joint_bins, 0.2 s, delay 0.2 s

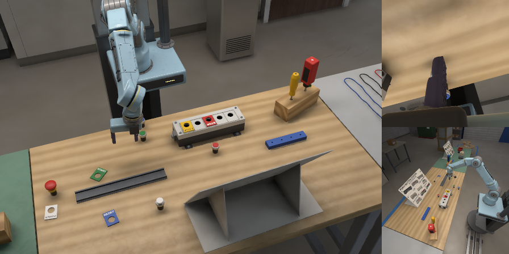R joints 17 42 10 82 -30 67 -14, 637 -131 108, -1 -6 -100, -14 -99 6, 66. Torso joints 507. Base. Camera 1671 -256 1170, -67 22 -70, 33 95 -2

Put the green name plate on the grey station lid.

158 142 160 114 100 140 64 233 127 128 128 128
